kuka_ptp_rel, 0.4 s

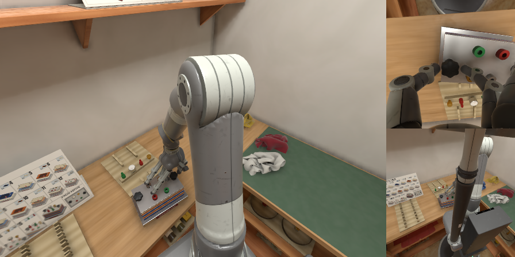R joints 27 15 15 131 -12 42 -116, 441 -72 1017, 0 5 -100, -7 100 5, 43, tips 0 -35 176, 30 125 157, 0 32 178, -30 125 157. Torso joints 842. Base. Head -35 41. Camera 9 109 1719, 62 -43 -66, -57 -82 0

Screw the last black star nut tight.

PTP_REL {A1 0.03, A2 -0.01, A3 0.00, A4 0.03, A5 0.00, A6 -0.04, A7 -0.29}
GRIP(33.3)
SET_thumb({thumb_x 0.0, thumb_y 5.4, thumb_z 0.1})
SET_middle({middle_x 0.0, middle_y -4.7, middle_z 0.1})
